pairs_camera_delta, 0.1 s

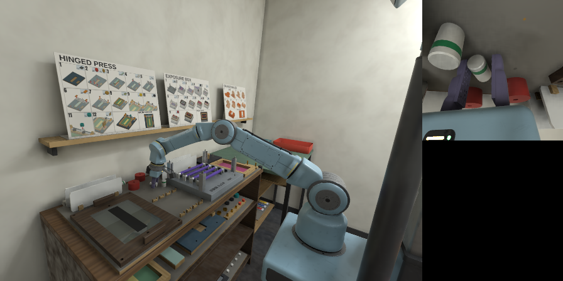R -281 219 923, -22 95 22, -10 21 -97, 28. Base. Camera 1254, 6 -98 -21

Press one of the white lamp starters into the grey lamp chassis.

position x=+1 y=+0 z=+0 grip=-28
